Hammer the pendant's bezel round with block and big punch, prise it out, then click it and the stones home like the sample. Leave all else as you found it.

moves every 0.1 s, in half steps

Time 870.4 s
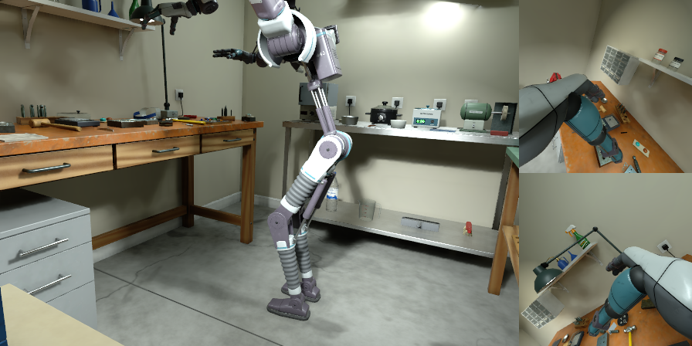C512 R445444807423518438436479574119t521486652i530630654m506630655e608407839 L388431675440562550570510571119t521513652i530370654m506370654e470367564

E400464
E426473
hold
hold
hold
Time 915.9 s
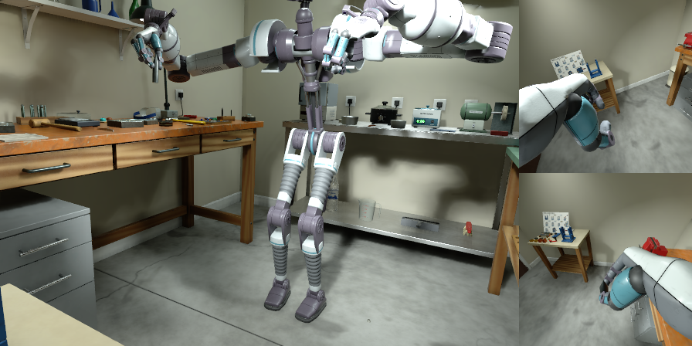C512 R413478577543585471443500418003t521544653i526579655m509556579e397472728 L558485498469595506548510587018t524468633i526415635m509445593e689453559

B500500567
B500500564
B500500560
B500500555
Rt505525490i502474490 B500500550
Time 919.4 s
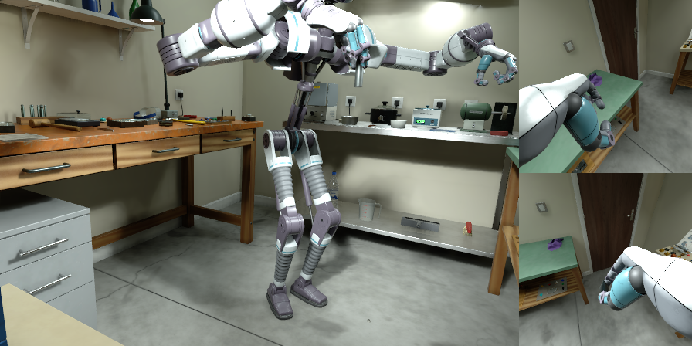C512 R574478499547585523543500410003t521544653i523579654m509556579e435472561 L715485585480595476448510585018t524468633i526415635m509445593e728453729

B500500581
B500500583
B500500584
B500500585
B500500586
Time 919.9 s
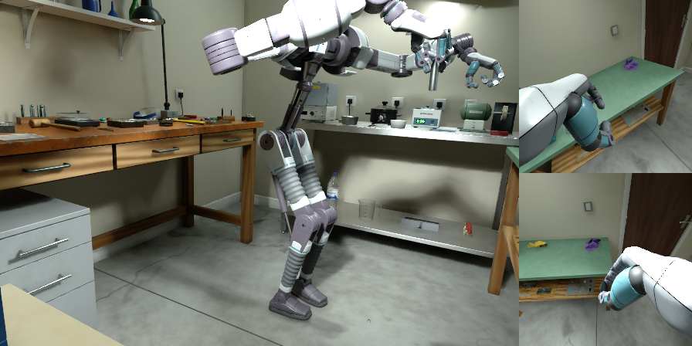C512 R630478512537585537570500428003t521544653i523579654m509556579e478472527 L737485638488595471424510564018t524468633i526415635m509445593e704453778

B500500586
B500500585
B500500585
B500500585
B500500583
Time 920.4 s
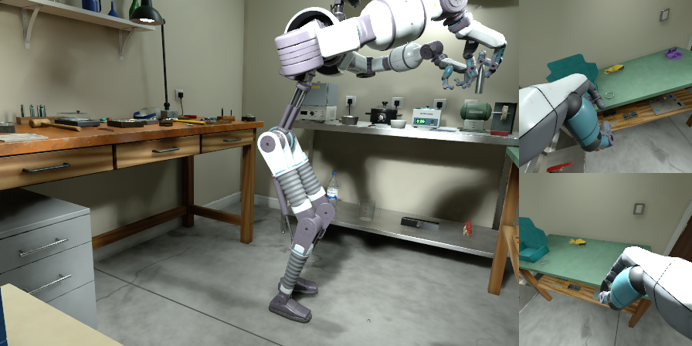C512 R679478543524585547589500454003t521544653i523579654m509556579e531472509 L740485697498595469407510536018t524468633i526415635m509445593e664453819

B500500581
B500500580
B500500578
B500500575
B500500572
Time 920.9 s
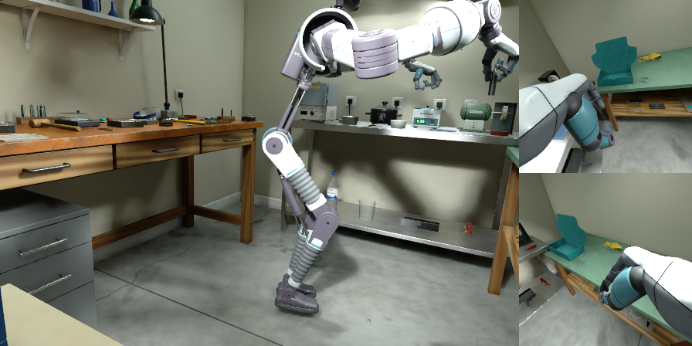C512 R714478583509585551598500482003t521544653i523579654m509556579e582472507 L727485748507595470401510508018t524468633i526415635m509445593e617453843

B500500569
B500500566
B500500562
B500500558
B500500554
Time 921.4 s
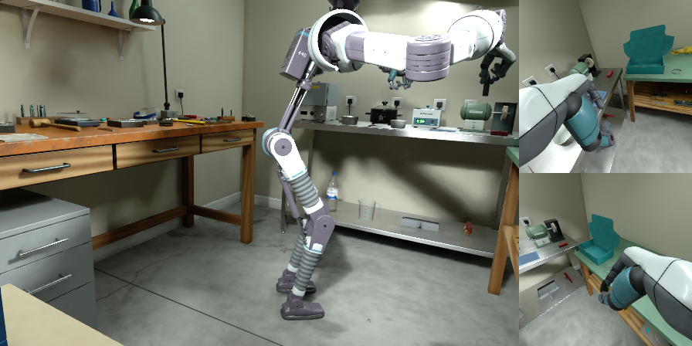C512 R732478622497585552600500506003t521544653i523579654m509556579e623472517 L705485785514595472402510484018t524468633i526415635m509445593e575453851

B500500550
B500500545
B500500540
B500500535
B500500530
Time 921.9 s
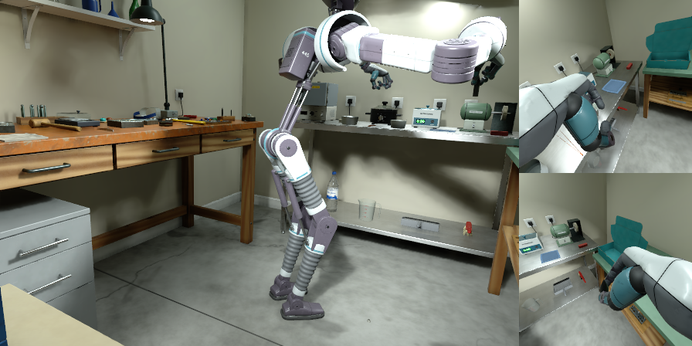C512 R738478650489585551598500522003t522544653i523579654m509556579e649472530 L686485807518595475406510469018t524468633i526415635m509445593e546453851

B500500525
B500500520
B500500514
B500500509
hold
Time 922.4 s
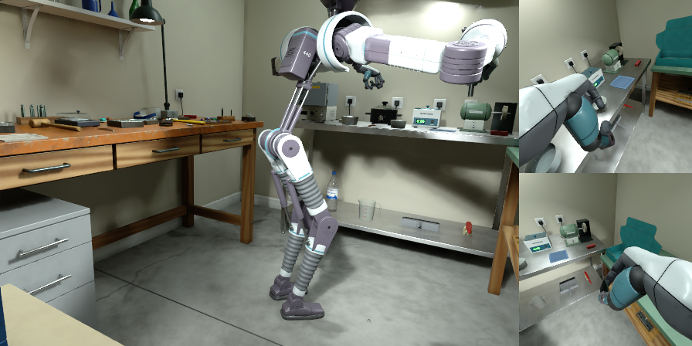C512 R739478660486585550596500527003t522544653i523579654m509556579e659472536 L679485814520595476408510463018t524468633i526415635m509445593e534453850

hold
hold
B499500498
B497501492
B494501482
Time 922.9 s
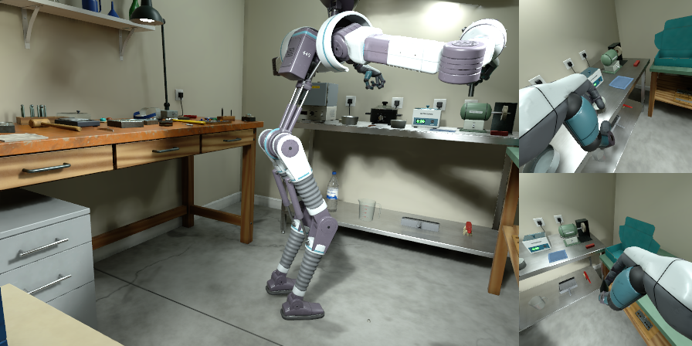C512 R739478657486585550597500526003t522544653i523579654m509556579e657472535 L680486812519595476407510465018t524468633i526415635m509445593e535453850

B490502472
B486503463
B483503454
B480504446
B478505439
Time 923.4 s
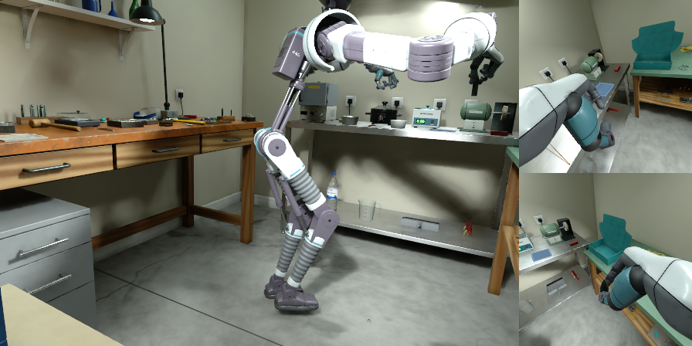C512 R724478626495585552600500509003t522544653i523579654m509556579e626472521 L692485788515595473402510481018t524468633i526415635m509445593e554453851

B476506434
B474506429
B473506424
B472507421
B472507420
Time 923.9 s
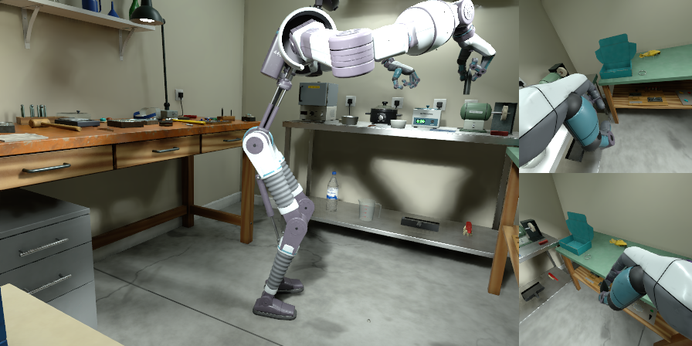C512 R688478581510585552598500481003t522544653i523579654m509556579e567471508 L703485746507595470401510509018t524468633i526415635m509445593e587454845

B471507420
B471507420
B472507422
B474506426
B475506430
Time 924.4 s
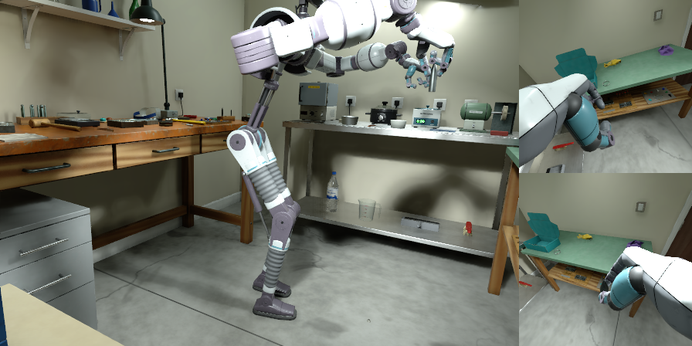C512 R638478548525585546588500453003t522544653i523579654m509556579e501471513 L701485701498595469408510537018t524468633i526415635m509445593e619454829

B477505435
B479504442
B482504449
B485504457
B488503465
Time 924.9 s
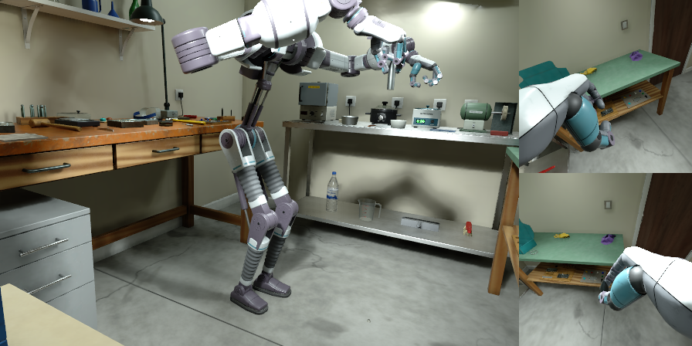C512 R601478534533585541577500437003t522544653i523579654m509556579e456471528 L692485672492595470417510555018t524468633i526415635m509445593e639454812

B491501475
B494501485
B497500494
hold
hold
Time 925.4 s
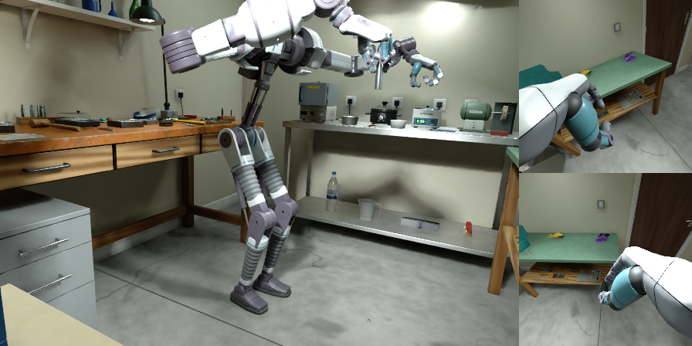C512 R593478532535585539575500434003t522544653i523579654m509556579e446472533 L690485666491595471419510558018t524468633i526415635m509445593e643453807

hold
hold
hold
E501502
E506518
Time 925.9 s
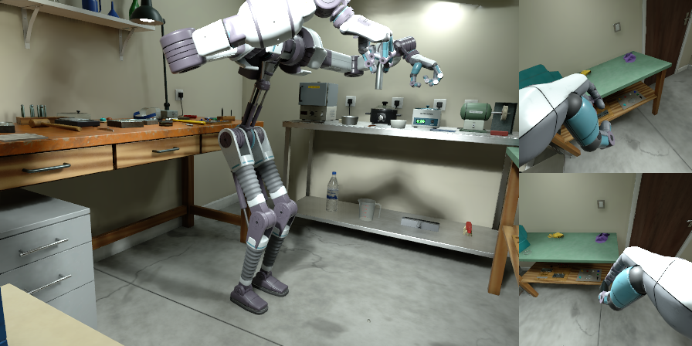C512 R593478532535585539575500434003t522544653i523579654m509556579e446472533 L690485666491595471419510558018t524468633i526415635m509445593e643453807

E514542
E521563
E522565
E516546
hold
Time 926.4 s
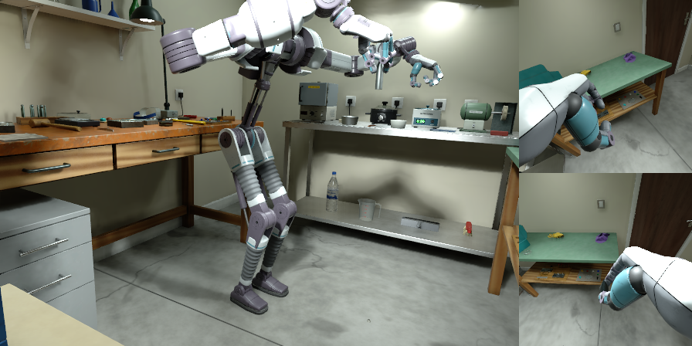C512 R593478532535585539575500434003t522544653i523579654m509556579e446472533 L690485666491595471419510558018t524468633i526415635m509445593e643453807

hold
hold
hold
Rt506527489
hold
hold
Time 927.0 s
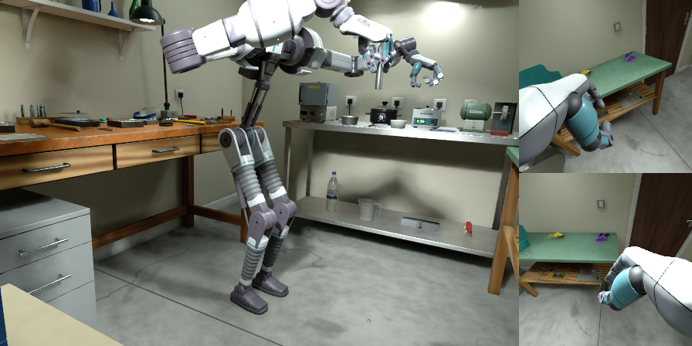C512 R593478532535585539575500434003t523544653i523579654m509556579e446472533 L690485666491595471419510558018t524468633i526415635m509445593e643453807

R500504500 L500506500
R500514500e502514499 L500516500e502518499
R500524500e502524496 L500524500501500502500e503532498
R500530500501500502500e502530496 L500532500e503538498
R502528499e501530497 L500530500e502540499
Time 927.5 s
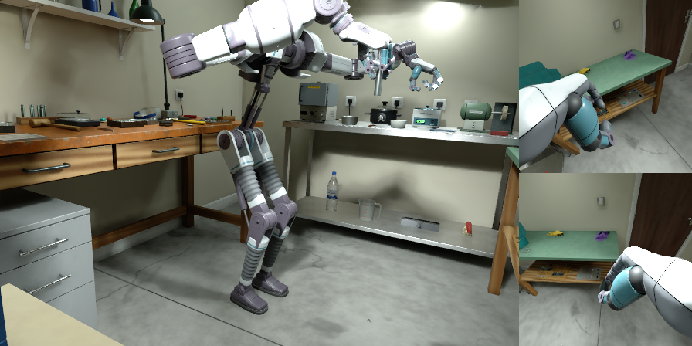C512 R593483532534585539575501434003t523544653i523579654m509556579e446476533 L690491666490595471419509558018t524468633i526415635m509445593e643459807

R500536500t503526490e499532498 L500540500e503542501
R498546501e496536498 L500548500e503544501
R500548500e495538499 L501546502e501546502
R500542500e496536498 L500542500e501544502
R500536500e498536497 L500538500e503542501
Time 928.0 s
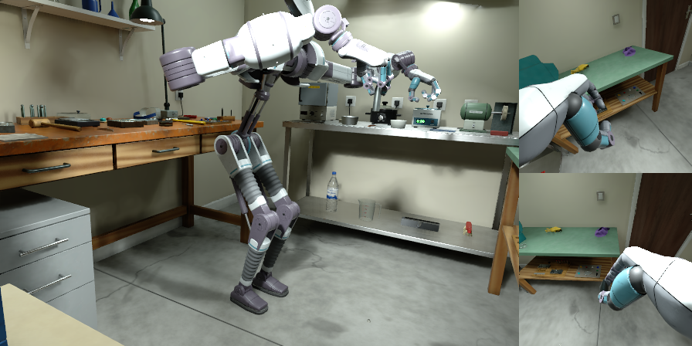C512 R594496532534585539575501434003t523544653i523579654m509556579e445486532 L690503666490595471419509558018t524468633i526415635m509445593e644471807

R500538500e499538498 L498540501e503544501
R500538500e497536499 L499540503e501542502
R498536501e497532499 L501536502e501538502
R498536501e497532499 L500536500e502538499
R500536500e497530499 L500536500e502536499
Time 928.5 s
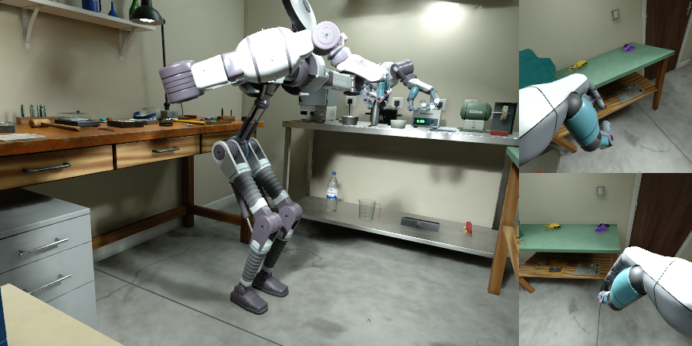C512 R593506532534585539575501434003t523544653i523579654m509556579e445495532 L690513666490595471419509558018t524468633i526415635m509445593e644482807

R500532500e499528498 L500534500e502534499
R500534500e499530498 L500536500e501534502
R500536500e497532499 L500538500e501536502
R500536500e497532499 L500538500e500536500
R500532500e497528499 L500534500e500532500
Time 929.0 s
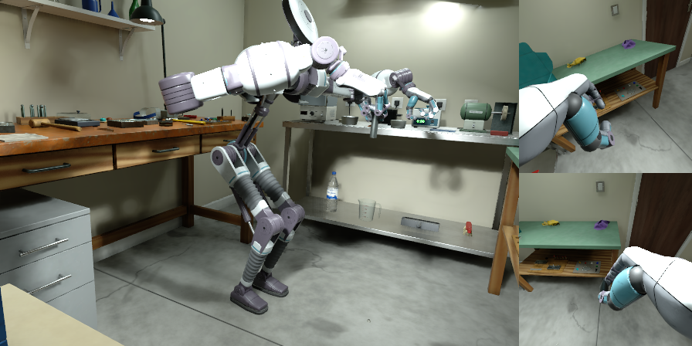C512 R593516532534585539575501434003t523544653i523579654m509556579e444504532 L690524666490595471419509558018t524468633i526415635m509445593e644492808

R500532500e497526499 L500532500e501530502
R500532500e497526499 L500534500e501530502
R500534500e497526499 L500534500e501530502
R500534500e497526499 L500536500e501530502
R500536500e497528499 L500538500e501530502
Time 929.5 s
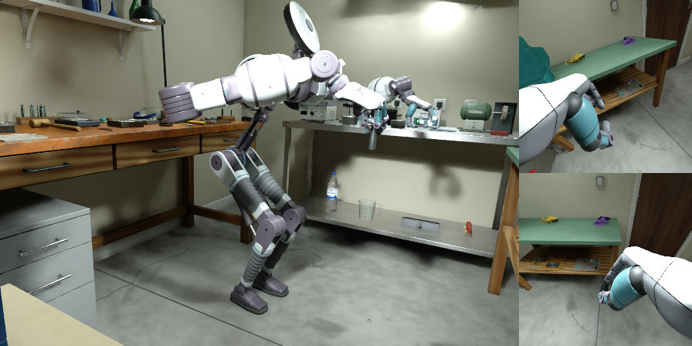C512 R594526532534585539575501434003t523544653i523579654m509556579e444511532 L690533666490595471419509558018t524468633i526415635m509445593e645500808

R500536500e497530499 L500538500e501532502
R500538500e497532499 L501538502e501532502
R500538500e497534499 L500538500e501534502
R500536500e497532499 L500538500e501532502
R500534500e499532498 L500536500e501530502
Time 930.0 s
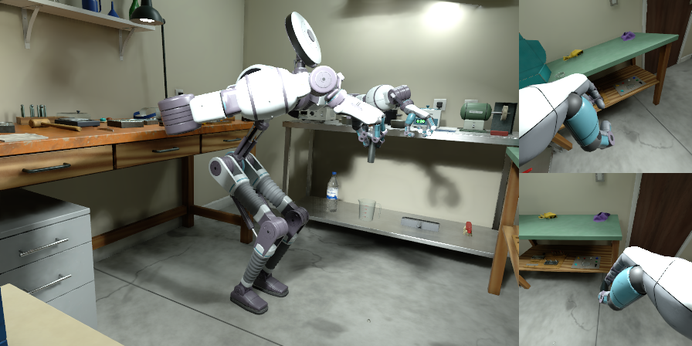C512 R594536532534585539575501434003t523544653i523579654m509556579e443520531 L690544666490595471419509558018t524468633i526415635m509445593e645509808

R500538500e499540498 L500540500e501530502
R500540500e502548499 L500542500e501532502
R500542500e502550499 L500542500e501530502
R500542500t502526490e502554499 L500542500e501530502
R500540500e504556500 L500540500e501528502
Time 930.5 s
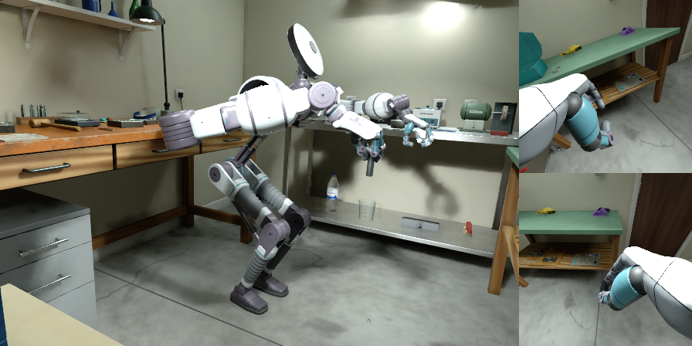C512 R594547532534585539575501434003t522544653i523579654m509556579e444533531 L690555666490595471419509558018t524468633i526415635m509445593e645517808

R500532500e504550500 L500534500e499522503
R500530500e503546498 L501532502e499518503
R500536500e503554498 L501538502e499520503
R500538500e504556500 L500538500e499520503
R500532500e504550500 L500532500e499516503
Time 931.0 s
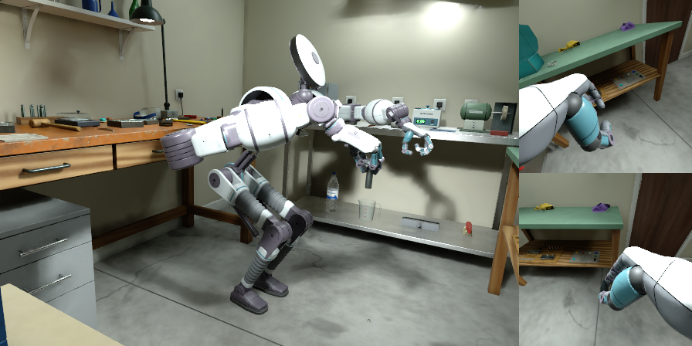C512 R594557532534585539575501434003t522544653i523579654m509556579e445547531 L690565666490595471419509558018t524468633i526415635m509445593e645523809

R498528501e503546498 L500530500e498512501
R498530501e505550497 L498530501e498512501
R500528500e507552496 L498528501e497506502
R499520498e507544496 L500518500499500498500e495502503
R500512500e503528498 L500514500e496498500
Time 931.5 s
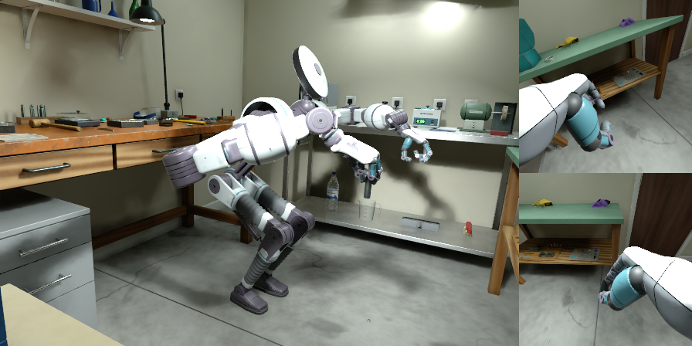C512 R593565532534585539575501434003t522544653i523579654m509556579e447561530 L690572666490595471419510558018t524468633i526415635m509445593e645525809

R498504501499500498500e500514500 Le497494502
R498500501e498506501 L499502503
L498502501
hold
hold
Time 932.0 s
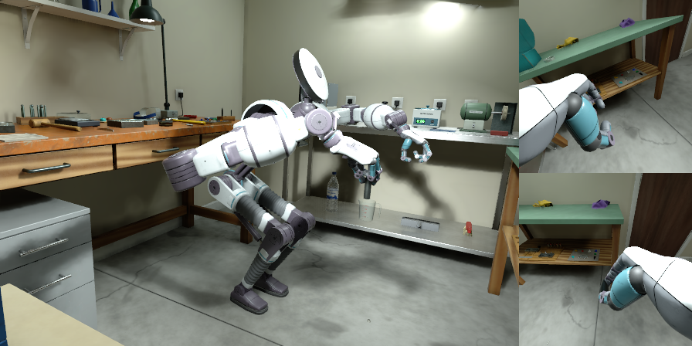C512 R593565532535585539575500434003t522544653i523579654m509556579e447562530 L690573666491595471419510558018t524468633i526415635m509445593e644524809

hold
L497514499t500502500i499499500
L493528500
L486548496502500499500i500499500
L483566494503500498500
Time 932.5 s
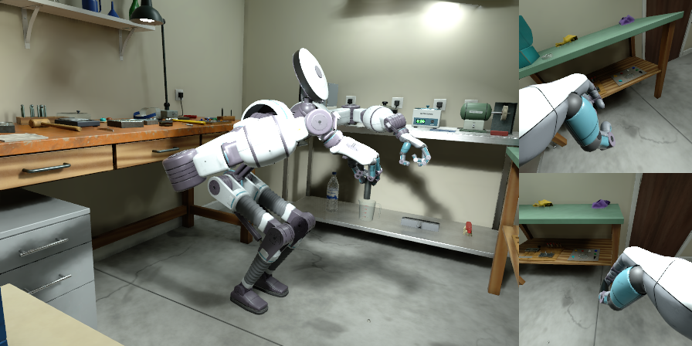C512 R593565532535585539575500434003t522544653i523579654m509556579e447562530 L689578666491595472419510558020t524470633i525414635m509445593e644525809

L478586494503500498500
L475596493503500498500
L473602493505502497500
L473604493505502497500
L473602493505500497500
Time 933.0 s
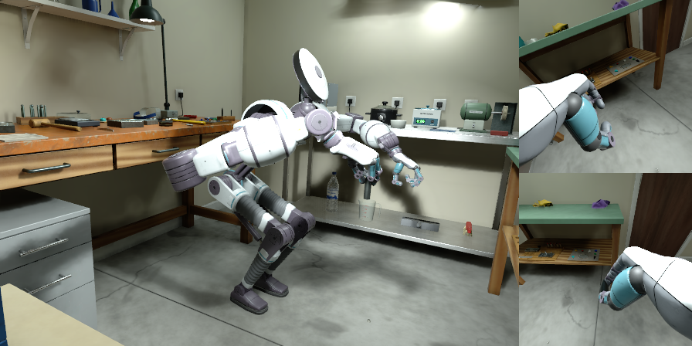C512 R593565532535585539575500434003t522544653i523579654m509556579e447562530 L682604664492597475420509560020t524470633i525414635m509445593e648539807

L473602493505500497500
L473604493505502497500
L473602493505502497500e498580485
L473602493505500497500e494580485
R500500500 L473602493505500497500e488584484
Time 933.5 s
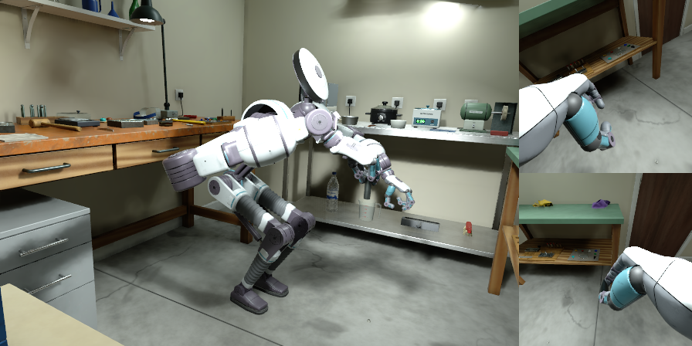C512 R593565532535585539575500434003t522544653i523579654m509556579e447562530 L675632662495598480421508561020t524470633i525414635m509445593e648562803

L471604494505502497500e484586484
L473602493505502497500e479584484
L472600491505500497500e476582482
L473600493505500497500
L473602493504500495500
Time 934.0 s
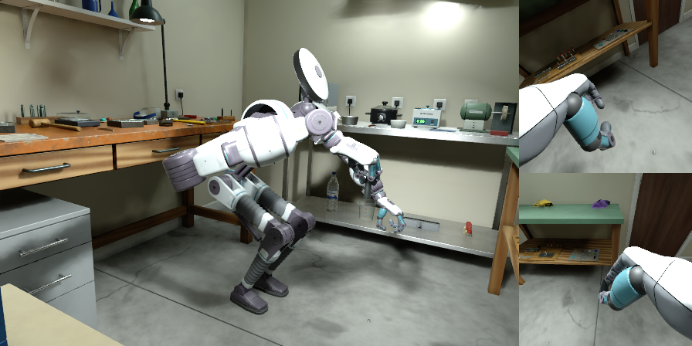C512 R593565532535585539575500434003t522544653i523579654m509556579e447562530 L668660660497599484422507562020t524470633i525414635m509445593e642584798

L473604493504500495500
L473602493503502498500e466570478
L473602493503502498500e468564477
L473602493505500497500e464566474
L471602494505500497500e459566473
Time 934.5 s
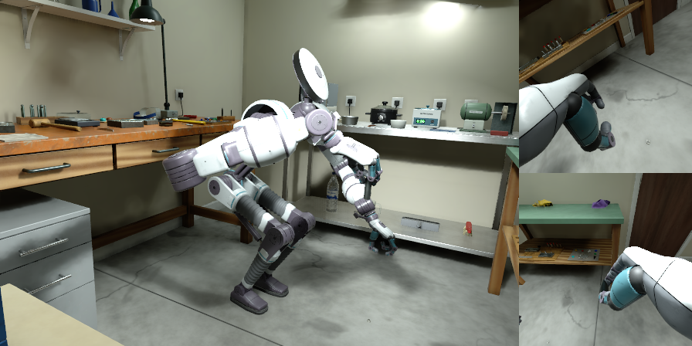C512 R593565532535585539575500434003t522544653i523579654m509556579e447562530 L661689658499599489422506563020t524470633i525414635m509445593e632604792

L473600493505502497500e459562473
L472600491505502497500e458560471
L473602493e459558468
L473602493502500496500e458556467
L474600492504500495500
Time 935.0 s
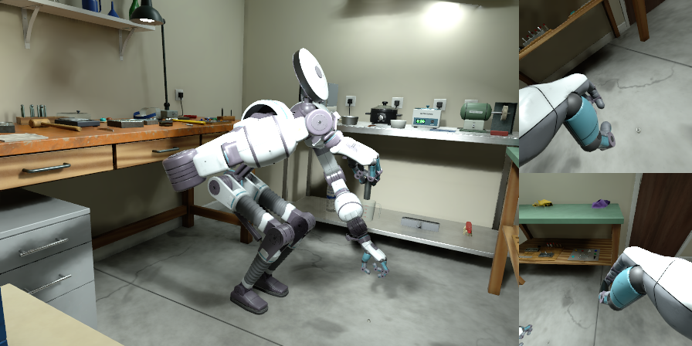C512 R593566532535585539575500434003t522544653i523579654m509556579e447563530 L653717656501600493423505564020t524470633i525414635m509445593e621620783

L474598492505500497500
L475596493505500497500
L479590496e465540463
L486582496502502499500
L494574497
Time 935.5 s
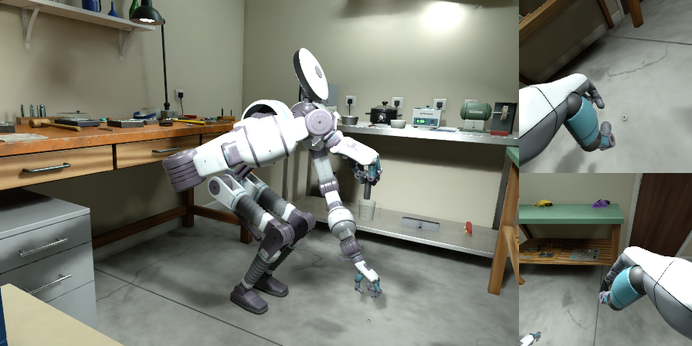C512 R593565532535585539575500434003t522544653i523579654m509556579e447562530 L648743655503600497424504565020t524470633i525414635m509445593e611632773

L496562498
L497548499
L500534500
L500522500
hold
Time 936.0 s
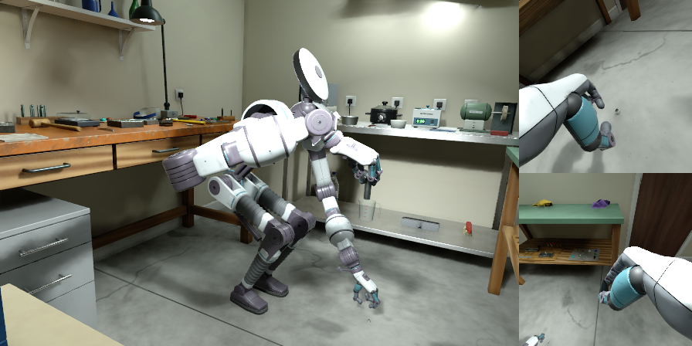C512 R593565532535585539575500434003t522544653i523579654m509556579e447562530 L647755655503600497424504565020t524470633i525414635m509445593e606637767

L500502500
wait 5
Lt500501502i499498503
Lt501507510i498490512
Lt501523519i497474518
Lt499535517i498467514
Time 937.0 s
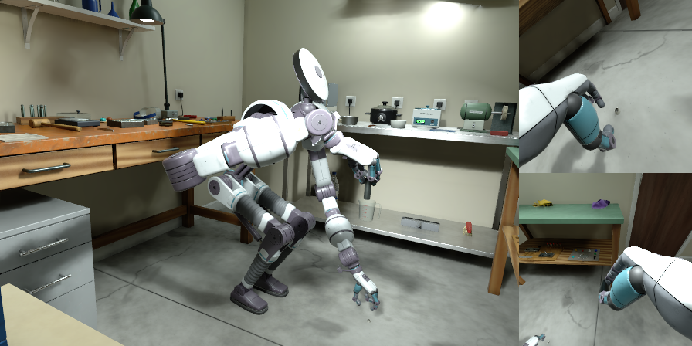C512 R593566532535585539575500434003t522544653i523579654m509556579e447562530 L647755655503600497424504565037t525480645i523400649m509445593e606638767

Lt500533508i499474505
Lt497519500i500485498
Lt498508498
hold
Li500497499
hold
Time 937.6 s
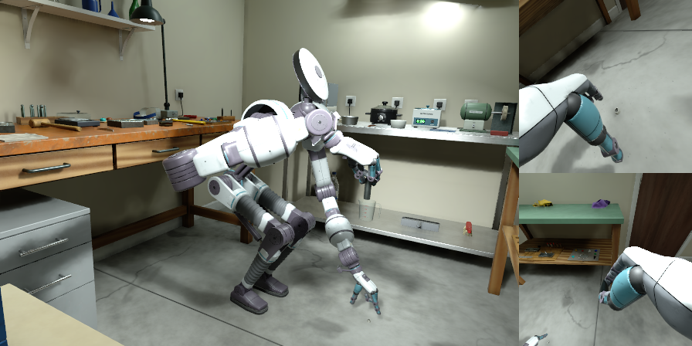C512 R593566532535585539575500434003t522544653i523579654m509556579e447562530 L647755655503600497424504565084t522513652i522373654m509445593e606638767

L500500500501500497500t499497501i499504501
L499500498502500496500t500494501i500509501
L498500497506500494500t500491501i500511501e504504491
L498502492509502492500t500489500i500509499e504506486
L498502489510504490500t500490500
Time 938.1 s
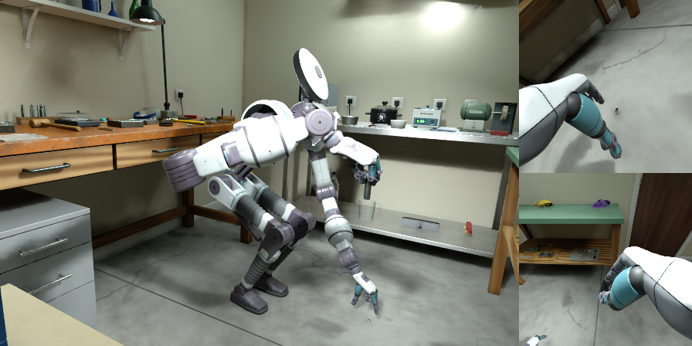C512 R593566532535585539575500434003t522544653i523579654m509556579e447562530 L647755654507600501425505566067t522504655i522387656m509445593e606639765

L497502490514504488500i500505499
L497502490515504487500t500496499i500507500
L496502489515504487500t500494500i500509500
L496502489514504485500t500491500i500510500
L496502489514504485500t500490500i500510500
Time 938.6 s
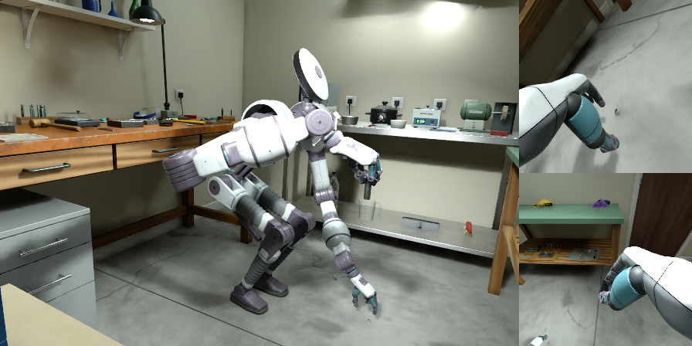C512 R593566532535585539575500434003t522544653i523579654m509556579e447562530 L647756652520597513428505569050t522492653i521398655m509445593e603642759

L498502488515504487500t499489500i500511500
L498502489517504486500t500489500i501510500
L496502489516504484500t500490500i501505500e494512469
L495504487514504485500t500490500i500503500
Rt502526490 L498504488515504487500t500499500i500504500m500500499
